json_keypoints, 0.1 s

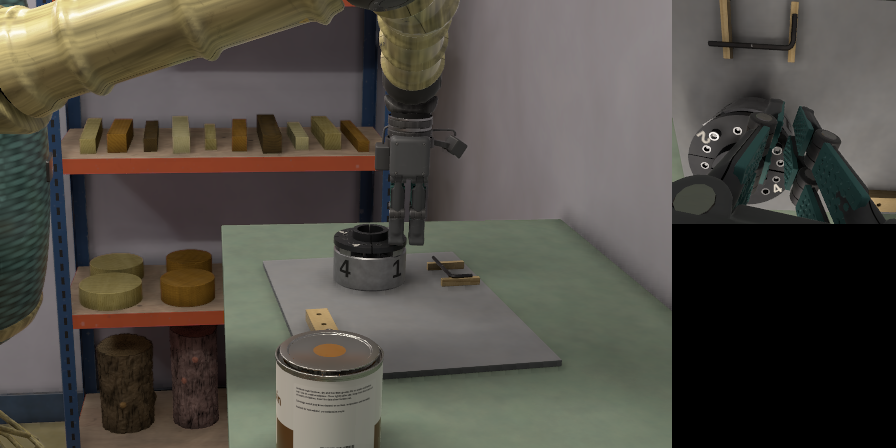R 697 36 96, 0 0 -100, -24 -97 0, 13. Base. Camera 300 -1291 517, 21 94 -29, 98 -21 2
{"arm": {"points": [697.2, 36.8, 216.4, 701.4, 52.2, 96.4, 693.4, 20.7, 96.4]}, "base": [0.0, 0.0, 0.000]}

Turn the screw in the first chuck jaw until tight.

{"arm": {"points": [698.6, 41.3, 216.2, 699.3, 54.3, 96.1, 698.3, 27.8, 96.2]}, "base": [-0.1, 0.0, 0.000]}
